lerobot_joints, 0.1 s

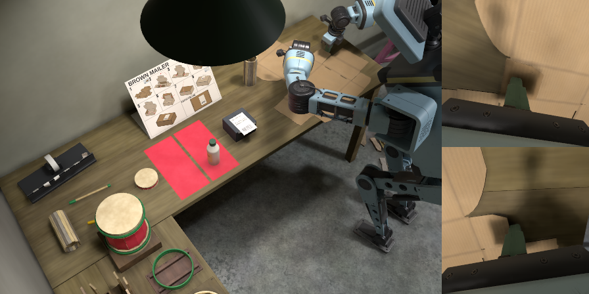R joints 111 30 -83 84 70 -83 54, 617 -168 16, 14 -1 -99, 0 -100 1, 0. L joints 118 22 -94 80 80 -72 59, 619 87 19, 14 -10 -98, -1 -99 10, 0. Torso joints 258. Base. Camera -199 1354 1531, 42 -41 -81, -73 -69 -3
{"right_j1.pos": 110.6, "right_j2.pos": 30.3, "right_j3.pos": -83.0, "right_j4.pos": 83.9, "right_j5.pos": 70.2, "right_j6.pos": -83.4, "right_j7.pos": 53.6, "right_grip.pos": 0, "left_j1.pos": 118.1, "left_j2.pos": 22.4, "left_j3.pos": -94.2, "left_j4.pos": 79.7, "left_j5.pos": 80.2, "left_j6.pos": -72.2, "left_j7.pos": 58.9, "left_grip.pos": 0, "t1.pos": 258.0, "forward.pos": 0.0, "left.pos": 0.0, "turn_left.pos": 0.0}

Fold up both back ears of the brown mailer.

{"right_j1.pos": 112.4, "right_j2.pos": 28.8, "right_j3.pos": -81.8, "right_j4.pos": 84.3, "right_j5.pos": 71.4, "right_j6.pos": -85.7, "right_j7.pos": 54.8, "right_grip.pos": 0, "left_j1.pos": 117.7, "left_j2.pos": 22.2, "left_j3.pos": -94.5, "left_j4.pos": 79.3, "left_j5.pos": 80.0, "left_j6.pos": -71.8, "left_j7.pos": 58.8, "left_grip.pos": 0, "t1.pos": 257.8, "forward.pos": 0.0, "left.pos": 0.2, "turn_left.pos": 0.0}
